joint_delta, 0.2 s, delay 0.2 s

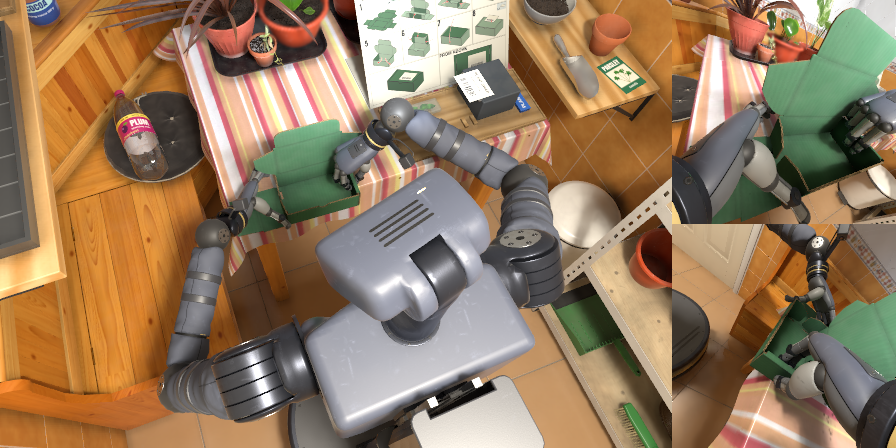R joints 44 37 -47 99 82 -77 -46, 487 -111 798, 0 0 -100, 1 100 0, 4, tips 15 37 124, 24 57 126, 7 56 125, -10 40 61, -21 40 55. L joints 15 31 -28 103 66 -43 34, 516 55 792, -10 -83 -54, -99 11 0, 96, tips 15 34 108, 21 -128 109, 4 -128 110, -13 -129 106, -30 -124 85. Torso joints 617. Base. Camera -84 161 1880, 40 -16 -90, -38 -93 0

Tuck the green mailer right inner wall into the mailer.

R500500500500500500500496t502519493i498490496m499492497r500501496l500501497 Lt500500500i500500500m500500500r500500500l500500500 B500500500
